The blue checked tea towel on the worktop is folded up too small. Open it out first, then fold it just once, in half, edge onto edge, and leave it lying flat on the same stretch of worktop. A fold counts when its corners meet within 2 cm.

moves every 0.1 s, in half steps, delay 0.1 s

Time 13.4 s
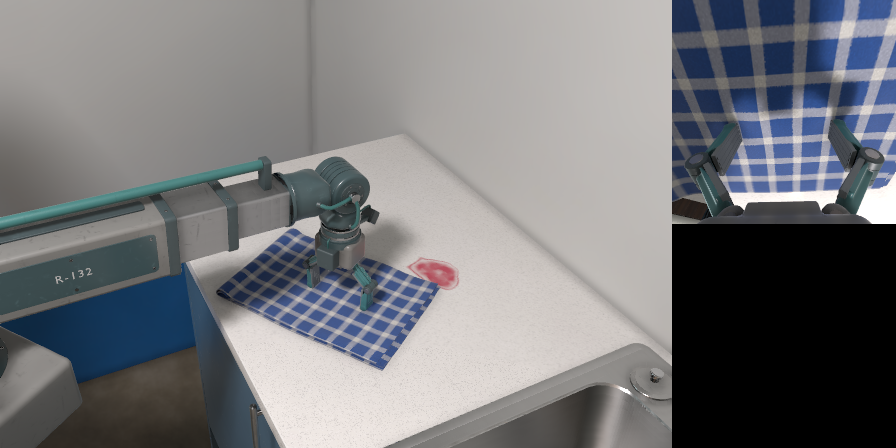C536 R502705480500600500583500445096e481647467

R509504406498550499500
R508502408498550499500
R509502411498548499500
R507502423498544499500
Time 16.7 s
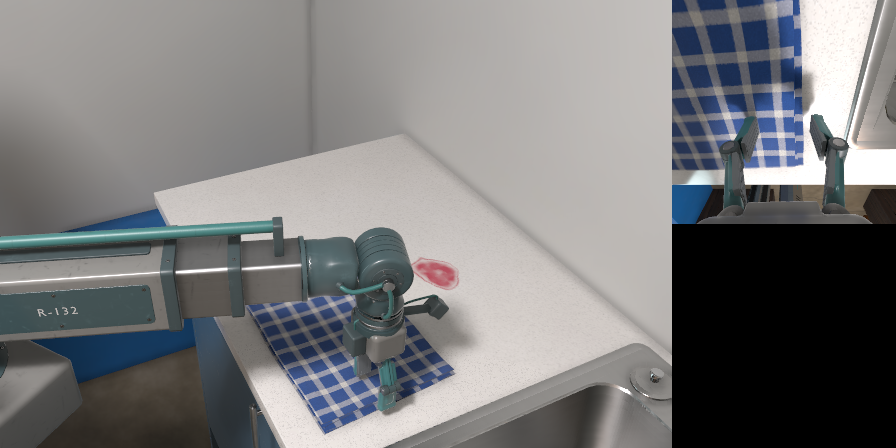C536 R515699425499600502546502411053e491642420

R498510499
hold
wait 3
R497502505498500499490
R496502509495500497500
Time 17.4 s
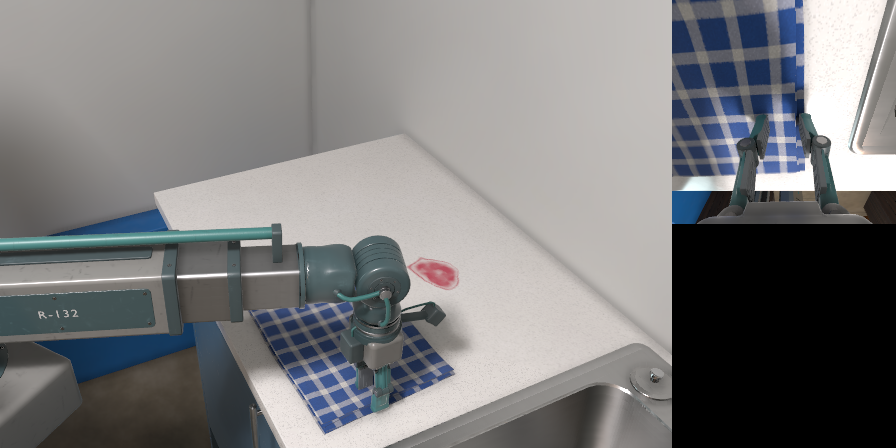C536 R515701425499600502546502411035e491644420

R496502509
hold
R499502502498500499497
hold
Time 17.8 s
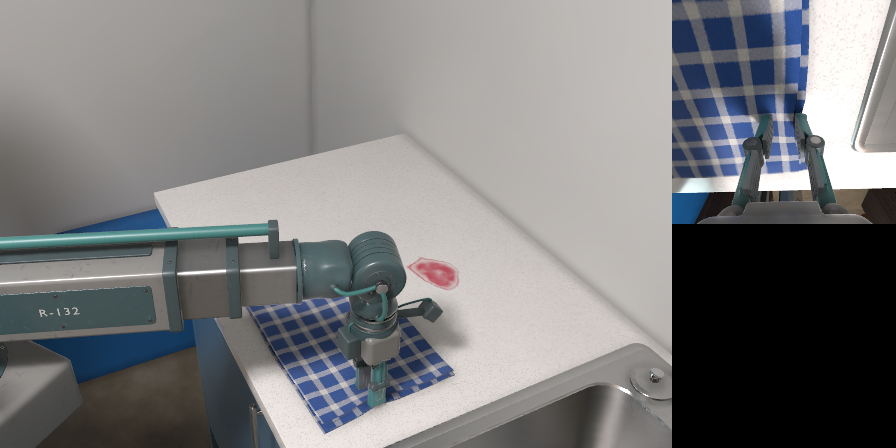C536 R514701426501600500546499411026e490643422

hold
hold
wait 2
R496502507500500500490
R495502511
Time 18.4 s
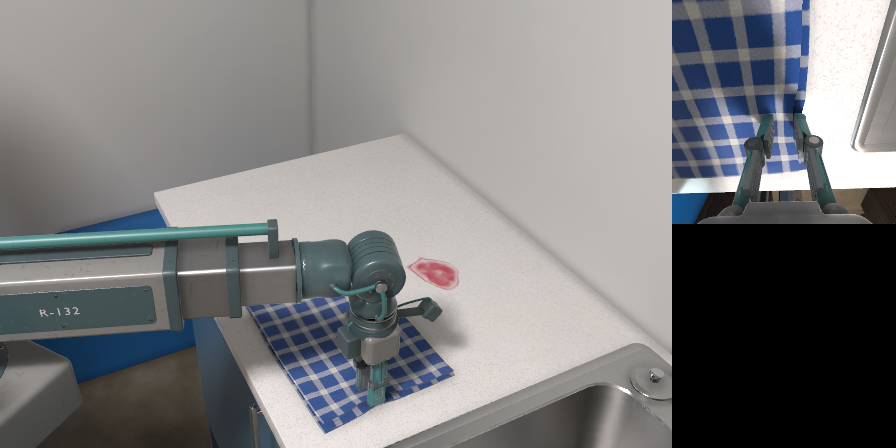C536 R514701426501600499546499411023e489643422

hold
hold
hold
hold
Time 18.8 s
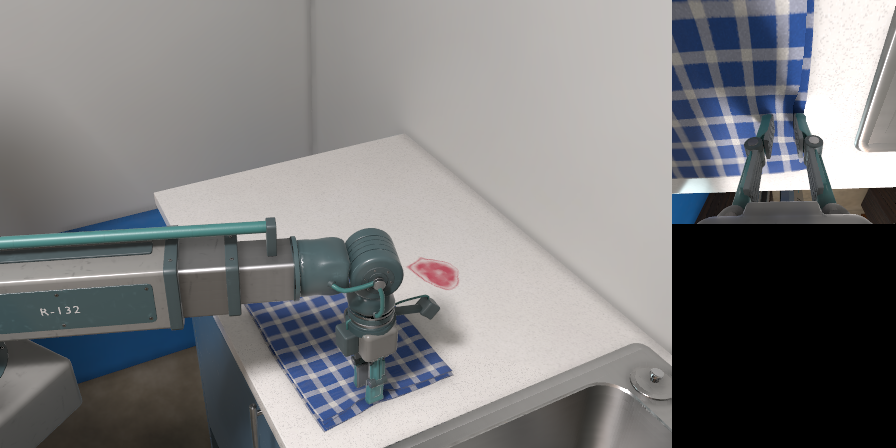C536 R514701427501600499546499411023e489643423

hold
R499504502
R499504502499500502497
hold
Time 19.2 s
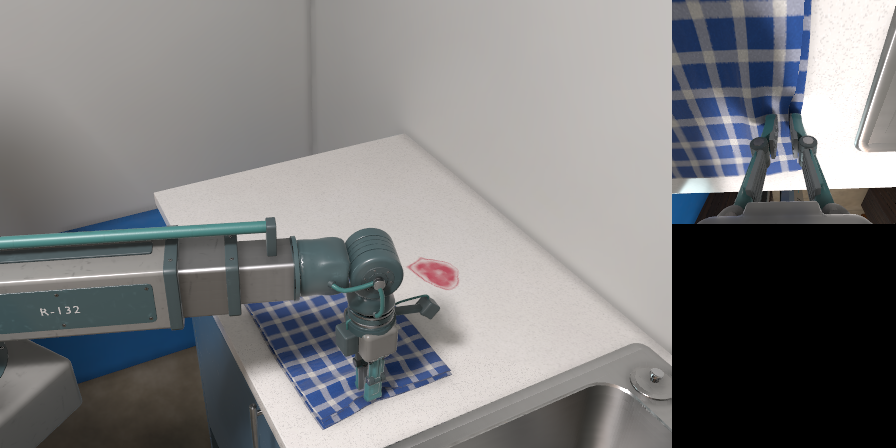C536 R514701427501600499546499411013e489643423

hold
hold
hold
R499502502496500498494
R497502505493500496494
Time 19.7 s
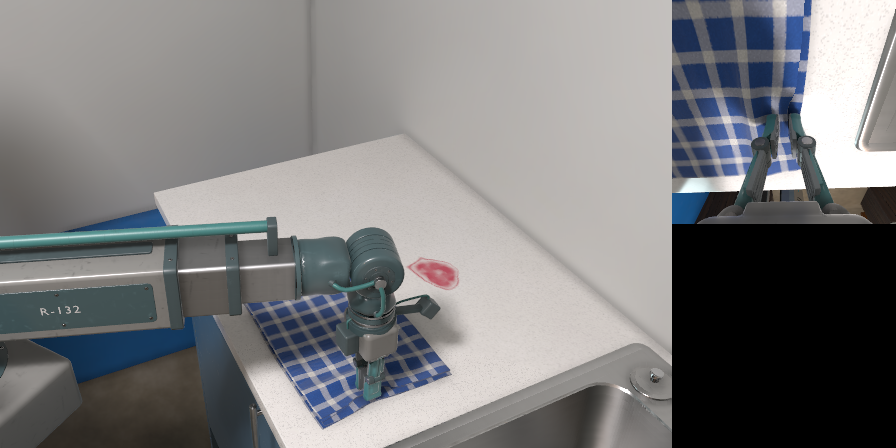C536 R514701427500600499546499411012e489643424

R496504507
R496506509
R496508507
R496506507
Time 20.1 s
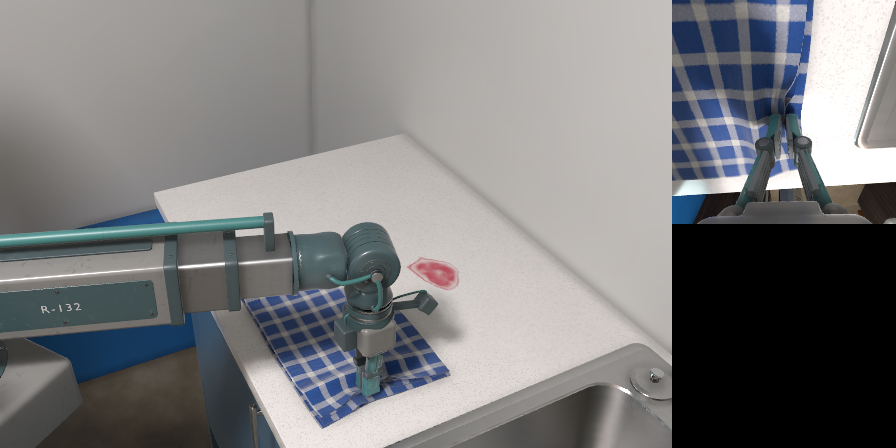C536 R513700428502600496546495411005e488643426

R495496506505502503500
R495482506509500504500
R494466508
R495454511505500503500
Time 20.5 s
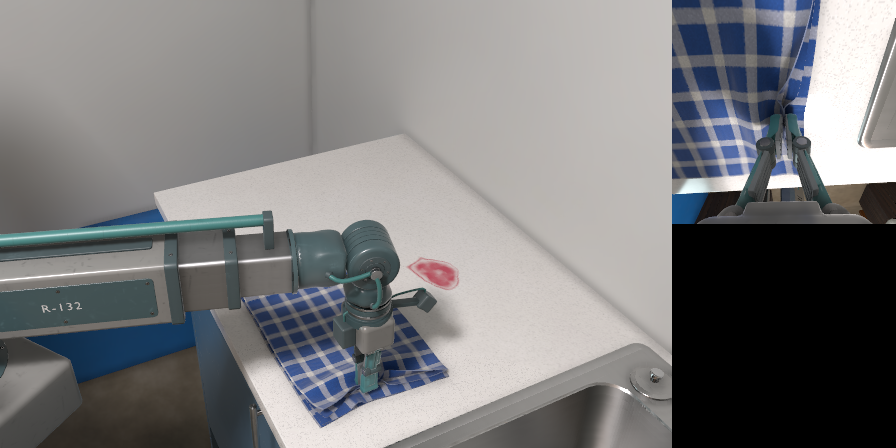C536 R513699429501600498546497411003e488642426

R496462509
hold
hold
hold
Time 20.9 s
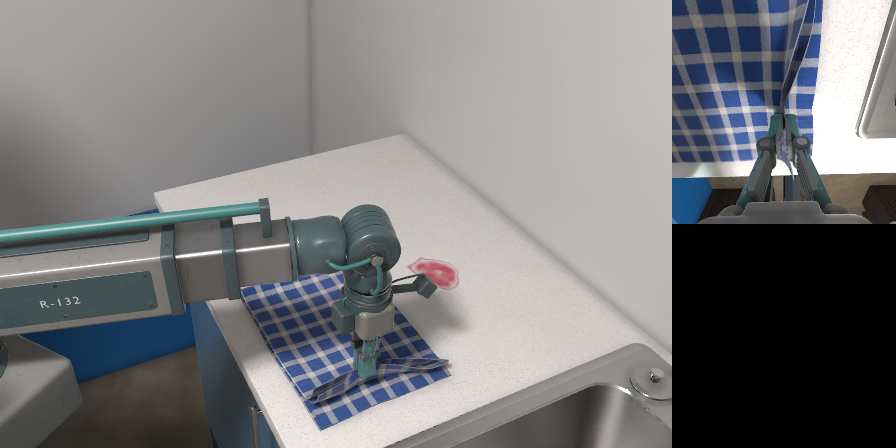C536 R512693430500600500546500411003e488637426

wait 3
R496484507
R492464516
R486436529
R481418538
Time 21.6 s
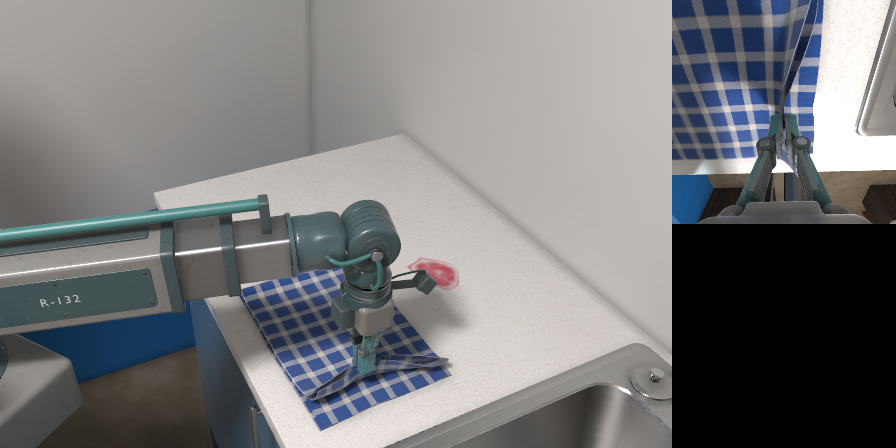C536 R512691431500600500546500411003e487635426

R473404549
R469398558
R464396567
R461398574
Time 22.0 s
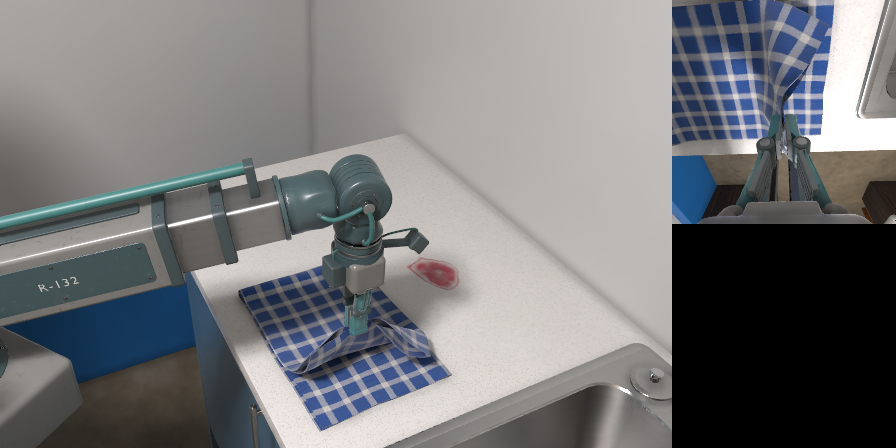C536 R508677438500600500546500411003e484624432

R458404580498500499500
R455410585496500498500
R452418590491500496500
R452424595487500494500
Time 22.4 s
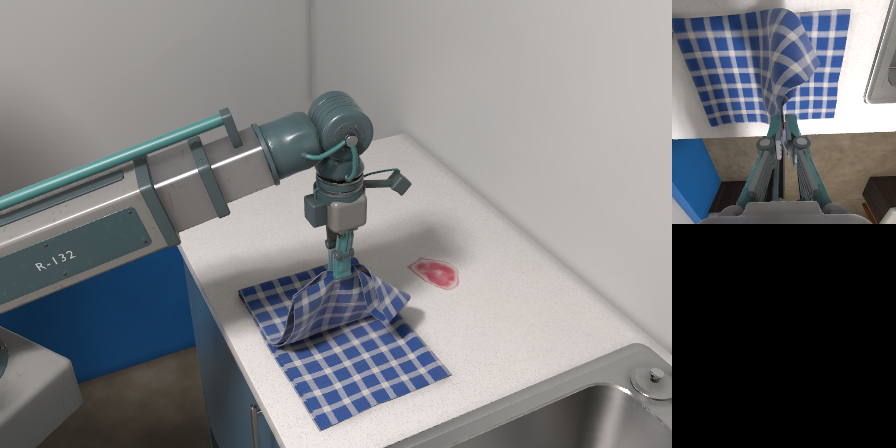C536 R501661451501600499546499411003e478610443

R448432599484500492500
R447438601484500492500
R445448605485500490500
R443456608488500487500
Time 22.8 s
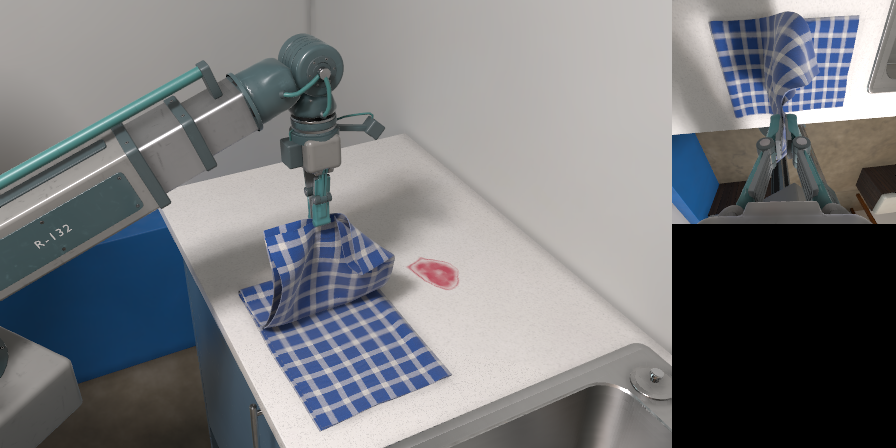C536 R493649466505599491546489412003e470601460

R442466612489500486500
R439472613490502484500
R439482613490502484500
R438490614492502485500
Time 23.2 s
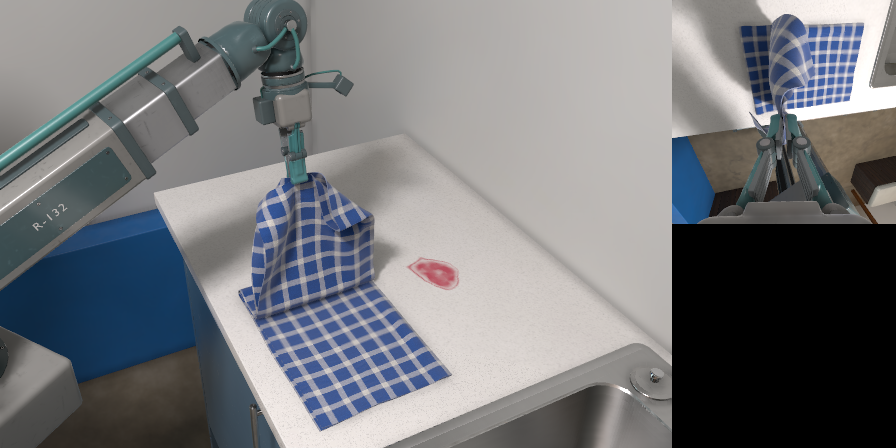C536 R484643484513598484544480413003e459596478

R438502614491500487500
R438510614493500487500
R441520613493502487500
R441526613493502487500
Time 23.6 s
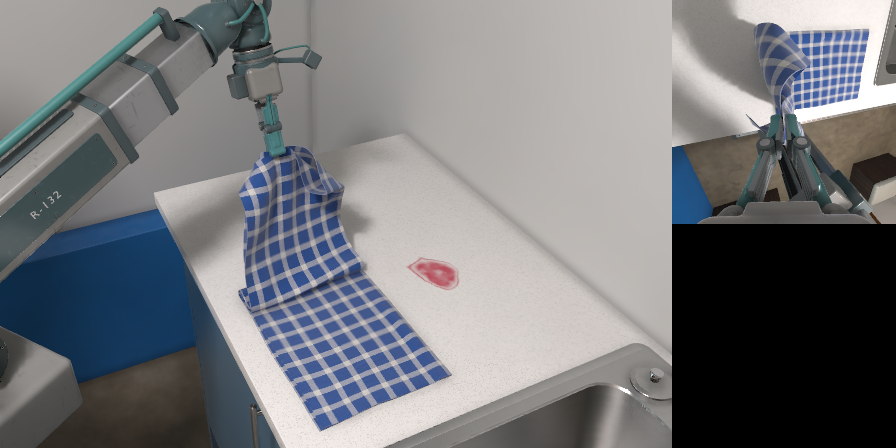C536 R474642503521595478541471414003e448597497

R442536612490502488500
R443544608488502492500
R445554605486502493500
R447562601486502493500
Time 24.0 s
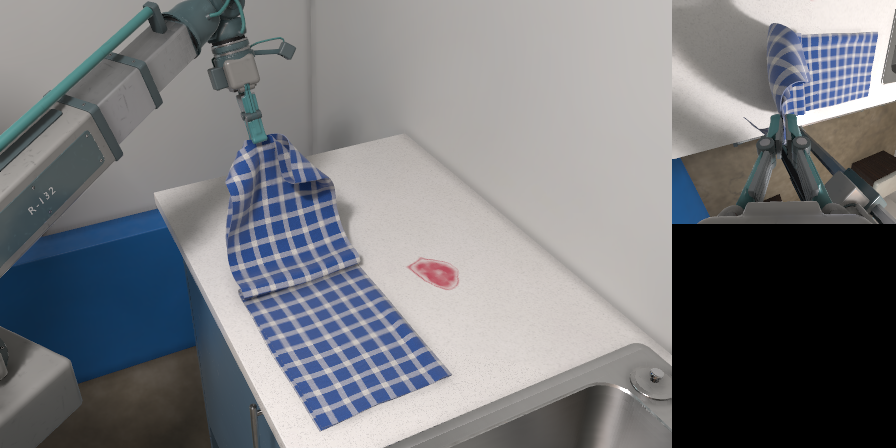C536 R465647521527592473538464415003e438602516

R450572596486502493500
R452578592485502495500
R454586587485502495500
R457590581485502495500
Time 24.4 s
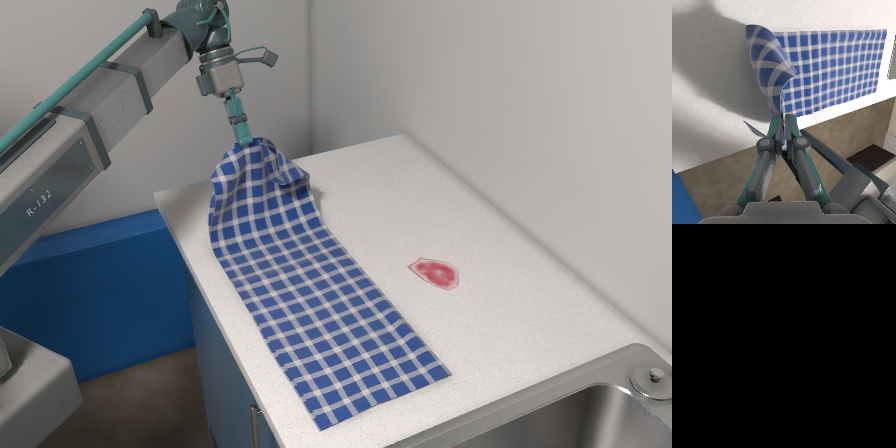C536 R456658537530589465536455418003e430613534

R462592571486502493500
R469590563486502493500
R475584550488500496500
R478580543491500500500
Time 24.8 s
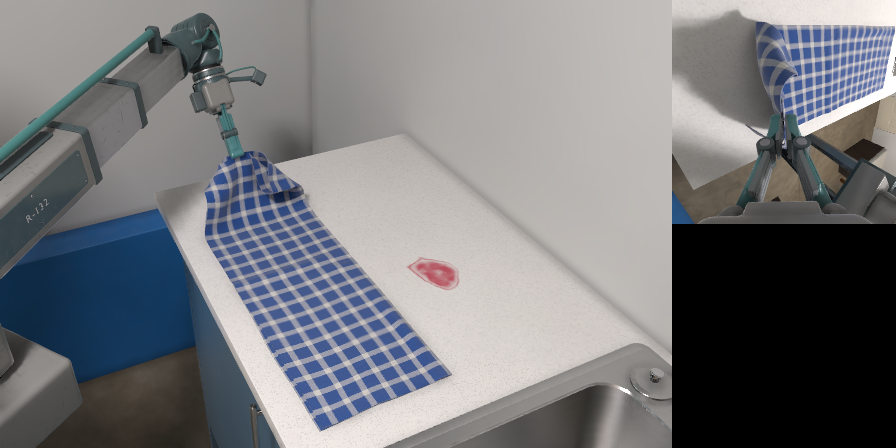C536 R450673549533584456533447422003e423627550

R482576536492500503500
R484574532492500503500
R485576530492500503500
R487574527492500503500
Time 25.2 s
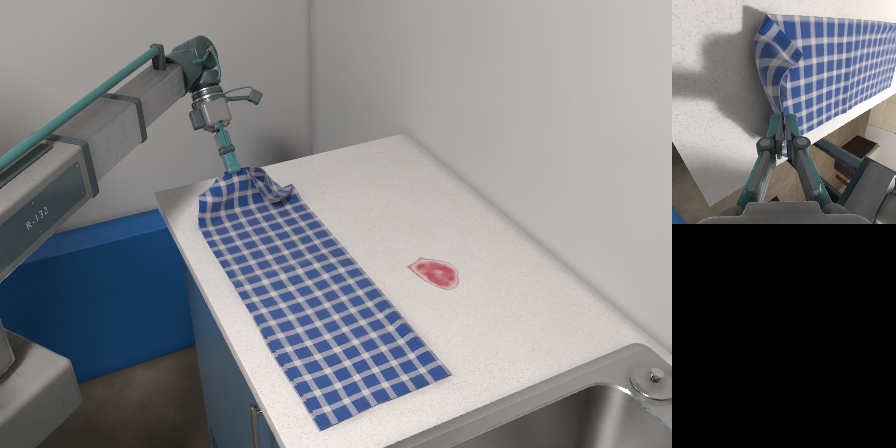C536 R447686555533581452533442425003e421640559

R488566523
R491554518495500502500
R494534513
hold
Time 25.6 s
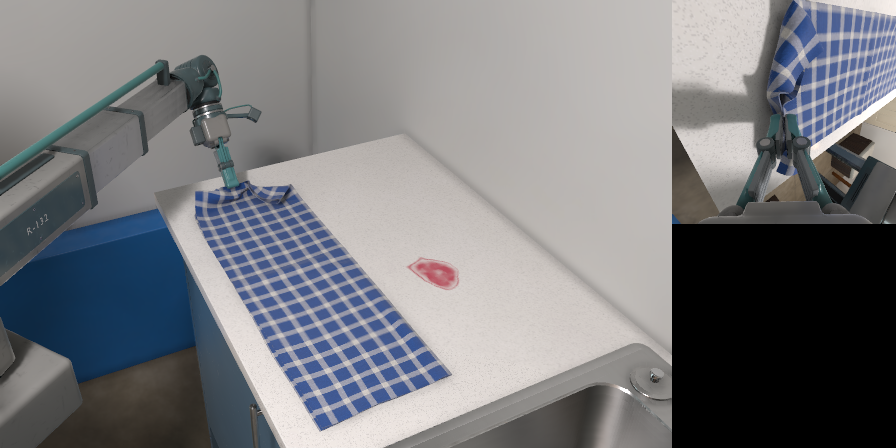C536 R445697560532580449533440427003e420650565

hold
hold
hold
hold
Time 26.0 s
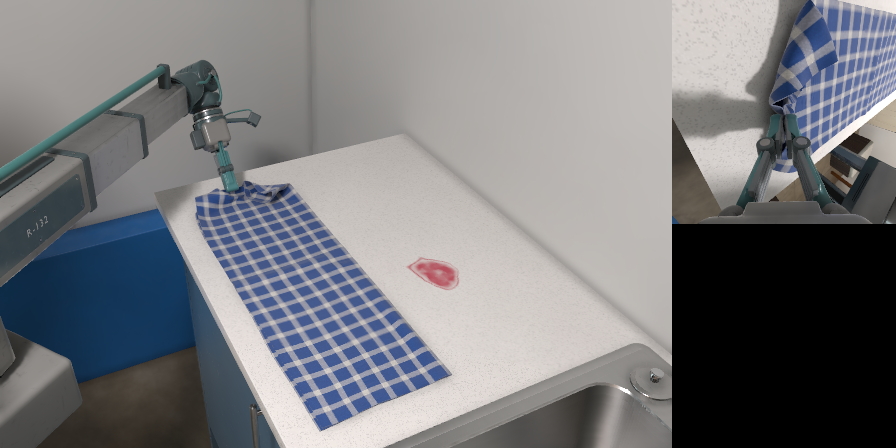C536 R444699560532579448533439428003e420652566

R500500500500500500533
R499500502
R497500505
R495500511
R492500516
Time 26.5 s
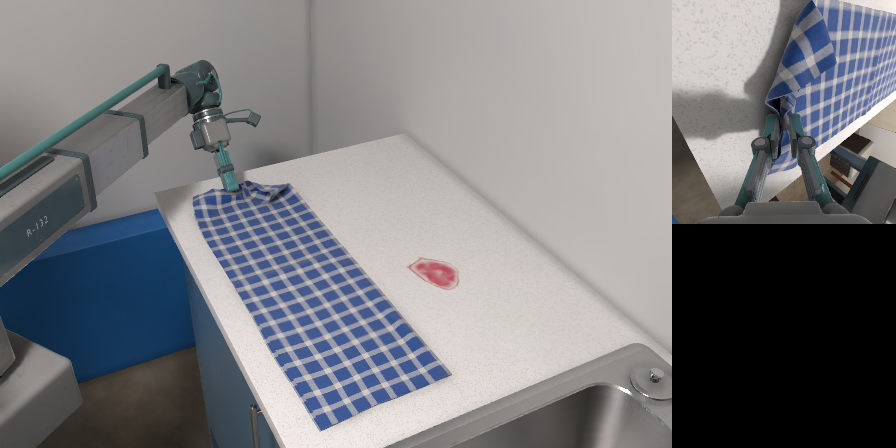C536 R444699561532579448533439428017e419652566

R488498523
R485496530
R482490536
R480482535504500497500
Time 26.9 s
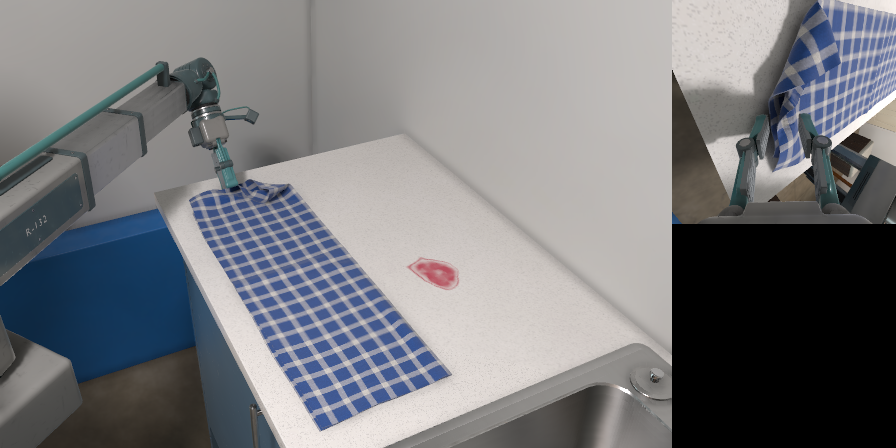C536 R443698564532579448533439428036e418652569

R482472531509500500500
R489452517517500506500
R501436498524498514500
R509434478528492521500
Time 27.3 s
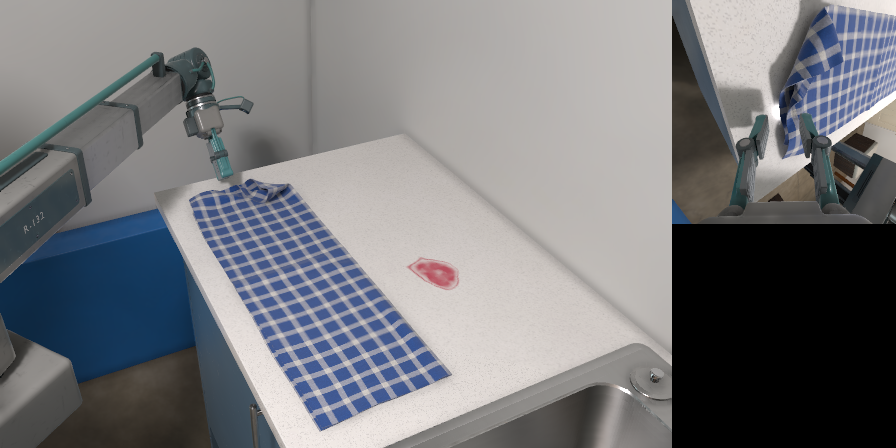C536 R440695569532581451534442426036e416647573

R515446461529486526500
R518466451529476528500
R522480444527472527500
R522488439525468526500
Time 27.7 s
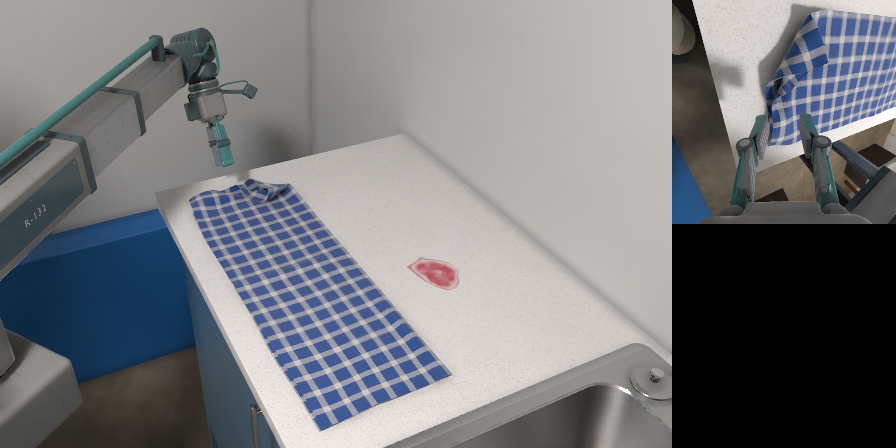C536 R441685564523591466545459420036e421634560

R522490437525466526500
R521494437525466526500
R522496435527466527500
R522498435527466527500
